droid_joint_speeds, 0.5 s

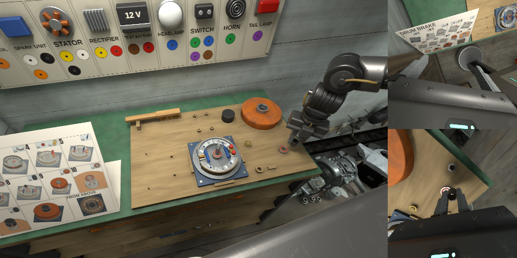R joints 101 74 -120 113 -71 -4 -8, 390 -498 74, 1 0 -100, -71 -71 -1, 20. L joints 0 138 35 118 -66 54 120, 371 342 497, 16 -15 -97, -55 -84 4, 110. Torso joints 739. Base. Head -18 50. Camera 122 -25 630, 61 -20 -77, -31 -95 0

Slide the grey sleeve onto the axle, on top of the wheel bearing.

[0.08, -0.47, 0.07, 0.36, -0.07, 0.05, 0.77, 1.00, 0.00, 0.00, 0.00, 0.01, 0.00, 0.00, 0.01, 0.00, 0.000, 0.000, 0.000, 0.000, 0.00, 0.00]
